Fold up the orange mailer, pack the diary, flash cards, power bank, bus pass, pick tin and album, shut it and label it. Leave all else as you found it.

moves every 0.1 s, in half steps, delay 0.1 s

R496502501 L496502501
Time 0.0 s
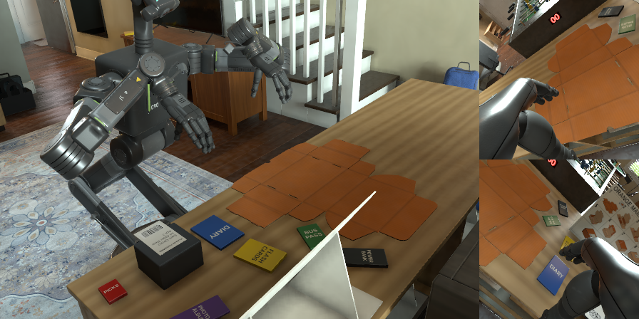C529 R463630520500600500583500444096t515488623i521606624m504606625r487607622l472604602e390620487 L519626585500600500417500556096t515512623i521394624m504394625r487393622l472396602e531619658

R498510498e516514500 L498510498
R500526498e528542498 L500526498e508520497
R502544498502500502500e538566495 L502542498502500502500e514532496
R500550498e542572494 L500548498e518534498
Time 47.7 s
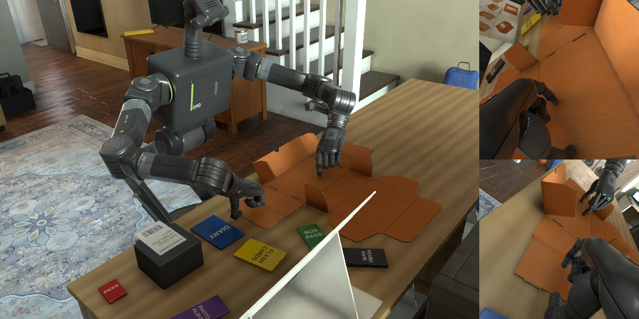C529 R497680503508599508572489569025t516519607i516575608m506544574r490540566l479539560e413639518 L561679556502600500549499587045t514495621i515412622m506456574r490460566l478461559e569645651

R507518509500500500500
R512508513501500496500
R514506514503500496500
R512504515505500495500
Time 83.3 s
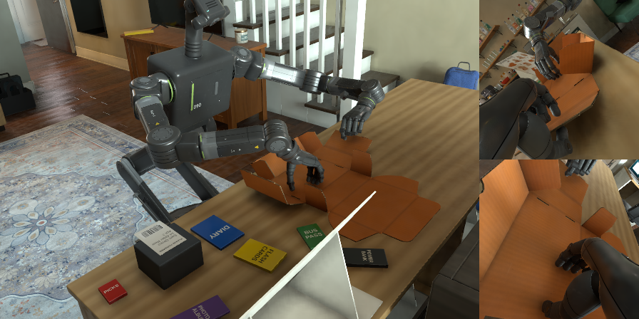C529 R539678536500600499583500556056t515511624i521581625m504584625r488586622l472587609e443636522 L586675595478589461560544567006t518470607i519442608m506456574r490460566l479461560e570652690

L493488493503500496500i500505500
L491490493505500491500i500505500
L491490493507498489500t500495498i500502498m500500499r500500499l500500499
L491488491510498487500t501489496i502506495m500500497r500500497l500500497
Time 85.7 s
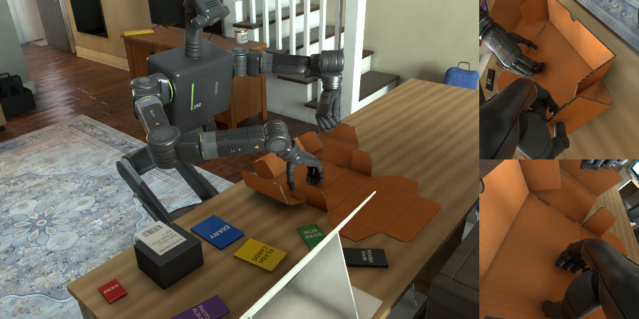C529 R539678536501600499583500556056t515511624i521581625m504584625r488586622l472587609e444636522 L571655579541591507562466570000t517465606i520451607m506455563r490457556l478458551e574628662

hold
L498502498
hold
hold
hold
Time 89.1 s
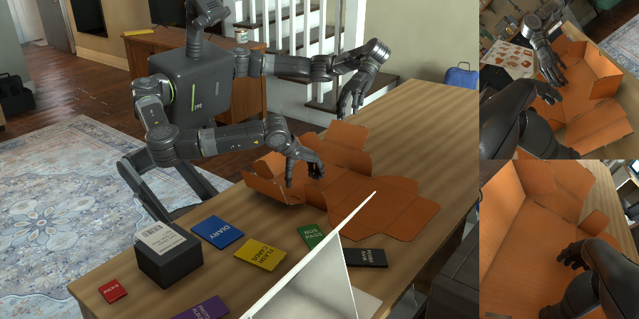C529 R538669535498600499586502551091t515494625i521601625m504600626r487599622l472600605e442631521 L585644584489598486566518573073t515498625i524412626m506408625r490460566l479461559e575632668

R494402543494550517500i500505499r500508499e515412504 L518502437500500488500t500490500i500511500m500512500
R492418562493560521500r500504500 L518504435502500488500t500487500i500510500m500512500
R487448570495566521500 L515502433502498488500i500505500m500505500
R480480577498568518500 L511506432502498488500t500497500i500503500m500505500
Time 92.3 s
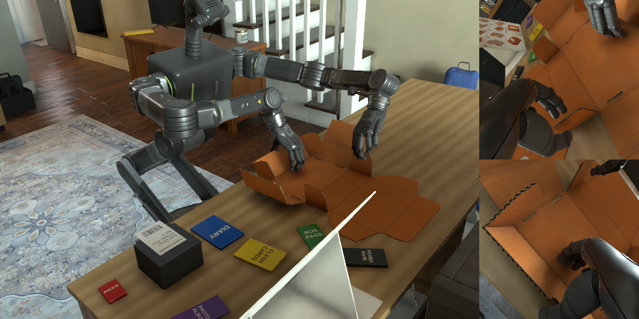C529 R530676566478597513585525453073t516501624i521591625m504586625r487587622l472584609e455617526 L591666551510599490570500572024t515474624i524435625m506435625r490459566l478461560e563629633

R500520498506500511500i500492501m500495500r500495500 Lt500496500i500505500m500505500
R498520498506498513500i500493501m500497500r500496500 L498502500t500496500i500506500m500505500
R498520498506498513500i500494501 Lt500496500i500506500m500505500
R500522498504498514500i500494500 Lt500496500i500506500m500505500
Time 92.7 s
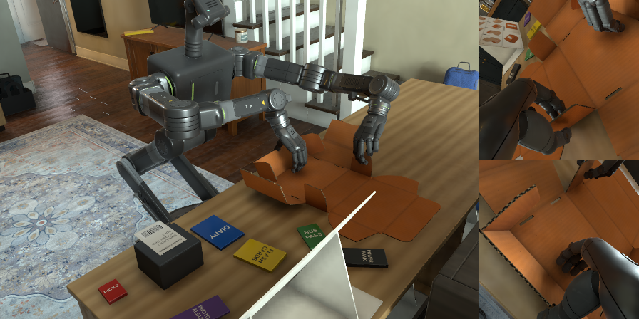C529 R532676565475596515584529454070t516496624i521584625m504578625r488579622l472580609e456618527 L591668551510599490570500572013t515469624i524441626m506441625r490459566l478461560e562630633

R500522498504500514500i500494500 Lt500496500i500506500m500505500
R500522498504500512500t500513502m500498500r500497500l500497500 Lt500496500i500506500m500505500
R498522498503500510500t500527501i500490500m500494499 Lt500496500m500505499
R498522498503500510500t501538499i500486499m500492498 Li500502499m500503500
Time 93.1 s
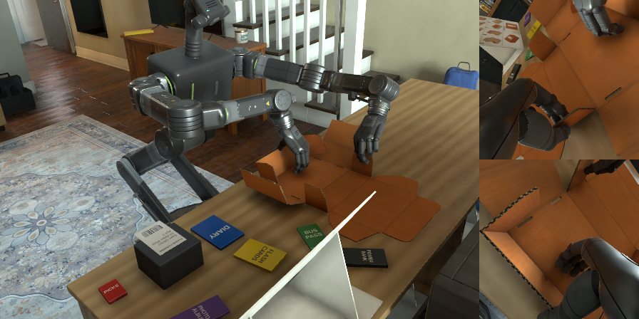C529 R534676564472595516583532454067t515496624i521578624m504577625r488578622l472579609e458618528 L591668551510599490569500572003t516465624i524447626m506446626r490459566l478461560e562630633

R498522498503500510500t502531498 Lt501489496i498507497m500504497r500500499l500500499
R500516498t503526493i500484497m500486498r500496500l500496500 L495494505497500496500t502477491i497512495m499509495r500500497l501500497e515498520
R500514502t502513496i500487499m500485500r500492501l500491500 L485482512493500491500t504468484i496515493m499513492
Rt501501499i500493500m500489501r500488501l500486500 L475474524486500486500i496514493m499511493r500500497l501499497
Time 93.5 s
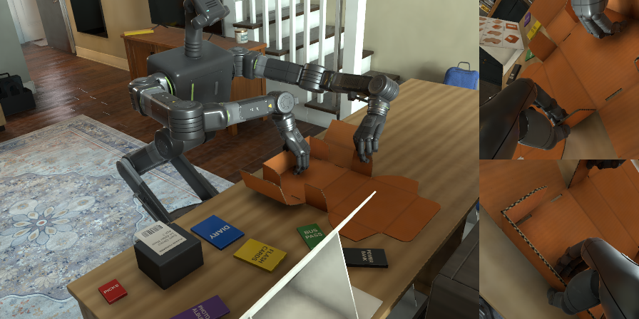C529 R534677563469593518582536455018t515531623i521562623m504567623r488573621l472576609e459619528 L590668551511599490570500572000t515464624i524451625m506450624r490459565l479461559e563630634

R498510502501500504500t500495501i500501502m500496501r500487501l500485500 L464476531482500482500t504467484i496515493m500511494r500500497l501500497
R498508500t499491502i500505502m500501501 L455484538479500481500i500516493l500500498
Rt500492501i500505501 L449492539479500479500r500500497l500500498
Rt500494501i500506502m500504502 L447498539479500479500
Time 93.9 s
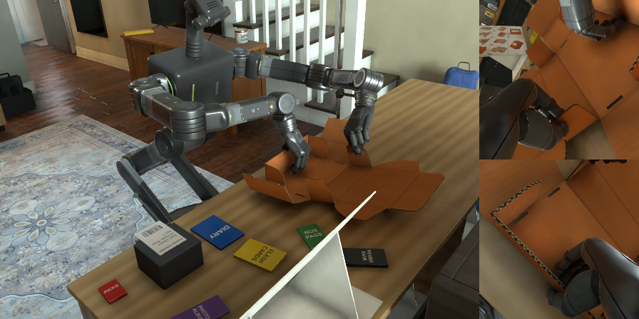C529 R534678564468593518582537455014t515526623i521555623m504555623r488558622l472560609e459619528 L586664556523595479569500572000t514463624i523450625m504451624r490460561l479461555e571635652

Rt500497501i500507502 L446506537479502481500i495516493r500500497l500499498
Rt500498500 L448512535482502484500e507516568
Rt501499500i500507502 L454520530484502486500
Rt501500500 L459520524487502490500m501509495r499499499l500499498
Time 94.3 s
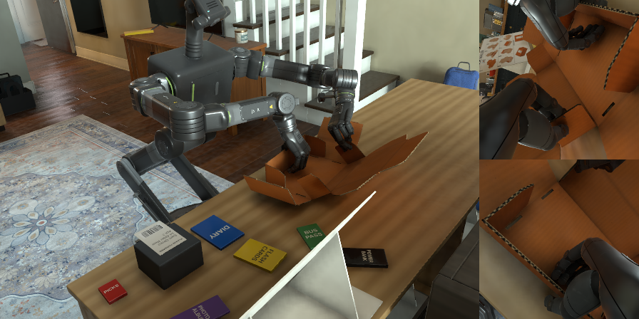C529 R534678564468593518582537455024t514517624i521556623m504556624r488556622l472558609e459619528 L577664563538585465568499573000t513464624i526451625m504453623r491460558l479460553e574641672

Rt501500500i500507502 L472518514493504495500
hold
L490512499t508466484i493516492m497508496r500499499l500499499
Rm500504501
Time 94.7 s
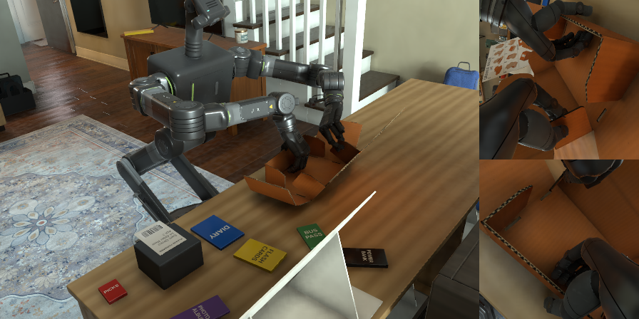C529 R534678564468593518582537455026t514516624i520556623m504556624r488556622l472558609e459619528 L574665566543581460569500573000t512464624i526451625m507453623r490459557l478459551e574642676

hold
Lt510467484i495518492m502509495r500499499
hold
Rt501500500i501509502m500505502r499502500l500502501 L497508506502498502500t510471487i496516492m503507496
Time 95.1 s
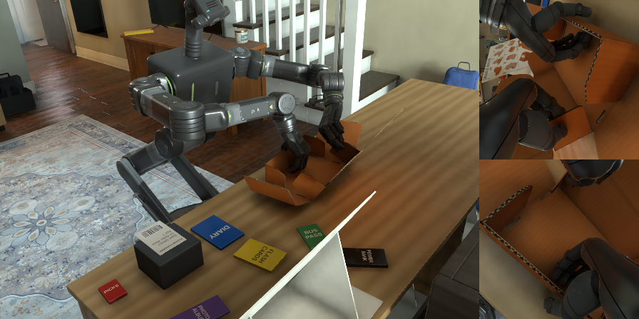C529 R534678564468593518581537455026t514515624i520556623m504557623r488556622l472558609e459619528 L574665566542581460569500572000t511464624i523450626m502452624r490458556l478458551e574642676

Rt501498501i501516503m499513503r499510501l499512502 L502506518498490498500t509474490i496514494m503504498
Rt501495501i501525503m500520503r500522501l499518502 L499508526497484496500t509476491i496513494m502503498
Rt501494500i500522503m500523502r500525500l500520500 L490512530497484496500t508478492i495512495m501503499
Ri500523502m500522502r500521499l500515499 L479518525497490496500t507479493
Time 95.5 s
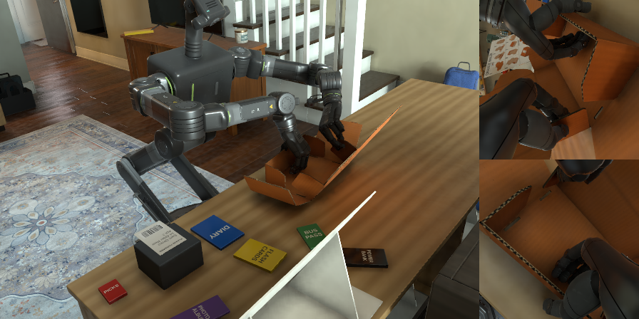C529 R534678564468593518582537455034t515513624i521561623m504562624r487565622l471569611e459619528 L575665569546580461564500577000t513464624i527451625m506451624r490457556l478458551e574642679

Rt500497500i500527501m500519502r500517499l501511498 L473522522t508480493m500503499
Ri500528500m500521501r500514500 L472528520500498498500t507481493
Ri500530499m499522501r500513500 L478534515497500494500t508482493i494510495
Ri500530499m499521501r500511500 L481538513495500491500
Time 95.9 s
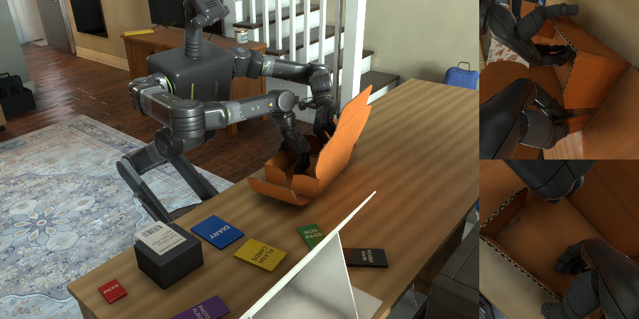C529 R534676564468593517582536455054t515507624i521574624m504578623r488584621l472586609e459618529 L570669574551577461561500580000t514464625i526452625m506450625r490457556l478458551e573645686

Ri501529498m499519501 L485540510492500489500
Rt501501500i501529498m500518502 L487544508493500491500i498509496
Ri501529497 L489550508t507483494i499508497
R499516496t501502500i501529497r500502501 L493546505
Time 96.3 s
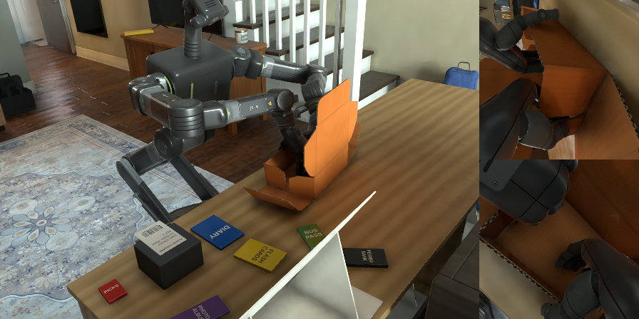C529 R534676564469594517582535455060t515507624i521580624m504585623r488590621l472587609e459618529 L568673575556571457561501579000t514464624i523451625m506450625r490457556l478458551e572648689

R498498498i501529497r500500501 L498534502i497509497
R496474501t500501500r500495501
R494446503m499507501r500494500e499460504 Lt502485495i498508497m500506497
R492420503500492500500i500492502m500494501r500494500e492450503
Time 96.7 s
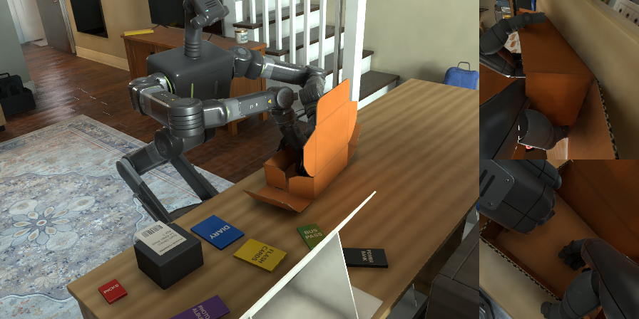C529 R533672564468593518581537455080t515509624i522608622m504599625r488590622l472587609e459615529 L567676576555571456561501579000t514464624i523451625m506450625r490457556l478458551e571650690

R492414499497476492500i499479503m500487500r500497500e481454496 L502524502502498498500
R492424489494458485500i499479503m500487499e468468488
R496432472491446481500i500487501m500492499e457478481 L502524502
R494434456489440477500 L502522502502500498500
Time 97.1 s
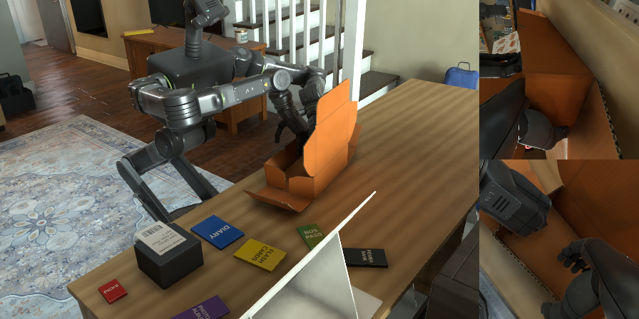C529 R532658563470595511589532467065t515509624i521590625m504588626r488586622l472587609e455609528 L567676576556571456561501580000t513464624i524452625m507451625r490457556l478458551e571650690

R491440445489440477500
R486446439491438477500
R482456438491438477500
R475470437491440475500
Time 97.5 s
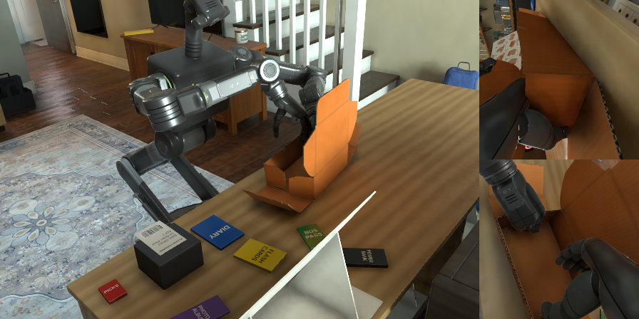C529 R532645553485599494599516505061t515509624i521585626m504585625r488586622l472587609e444609523 L567676576556571456561501579000t513464624i524452625m507451625r490457556l478458551e571650690

R467480434488442471500
R458488429486444470500e416534479
R449492422486444468500e411538484
R445496419488444467500e414544489
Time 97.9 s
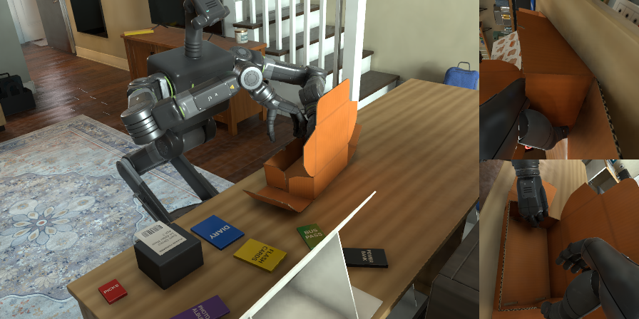C529 R526640539508599485590499543061t515509624i521585626m504585625r488586622l472587609e430616518 L567676576556571456561501579000t513464624i524452625m507451625r490457556l478458551e571650690

R445500419488448467500e425544496
R455502433490458473500e445534499
R475502465
R493504491497492496500
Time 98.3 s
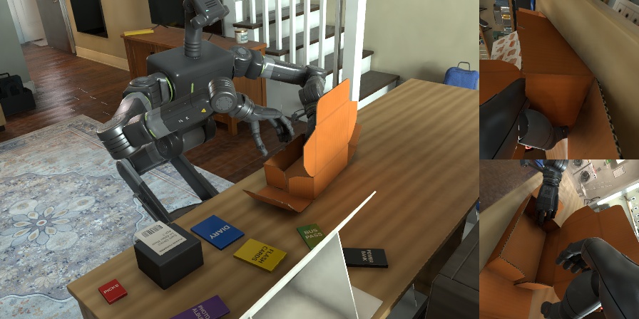C529 R516638523537592485567485573061t515509624i521585626m504585625r488586622l472587609e413625517 L567676576556571457561501579000t513464624i524452625m507451625r490457556l478458551e571650690

hold
hold
hold
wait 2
R502500502
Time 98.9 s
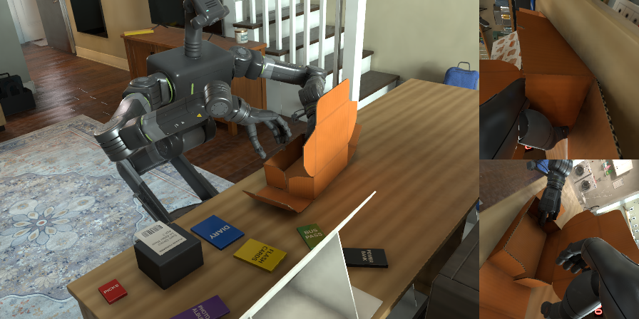C529 R516639522537592485565486574061t515509624i521585626m504585625r488586622l472587609e413625517 L567676576556571457561501579000t513464624i524452625m507451625r490457556l478458551e571650690

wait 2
R500502502
hold
R502506500
R510524483495496505500
R519548463489490510500
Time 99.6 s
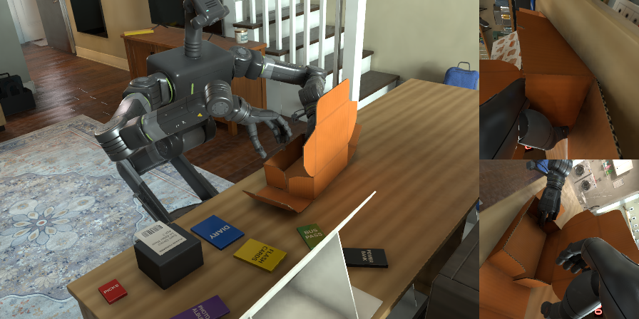C529 R516639522537592485565486574061t515509624i521585626m504585625r488586622l472587609e414625517 L567676576556571457561501579000t513464624i524452625m507451625r490457556l478458551e571650690

R525572458485486512500
R524584465484486514500
R517584480485490512500
R511572492487496508500e514512502
